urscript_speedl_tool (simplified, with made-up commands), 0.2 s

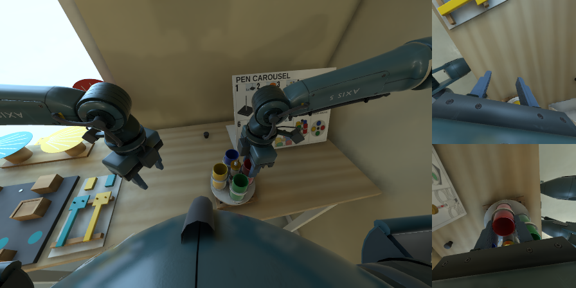R 101 361 245, -1 100 1, 18 1 -98, 42. L -173 338 203, 1 100 1, 40 -1 91, 54. Base. Head -5 47. Camera 471, 0 73 68, 100 0 0

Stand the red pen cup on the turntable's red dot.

right: speedl(in_tool([0.000, 0.000, 0.000, 0.00, 0.00, 0.00]), a=5)
right: rq_move(129)
left: speedl(in_tool([0.000, 0.000, 0.000, 0.00, 0.00, 0.00]), a=5)
left: rq_move(130)
set_base([0.000, 0.000, 0.00])
set_head([0.00, 0.00])
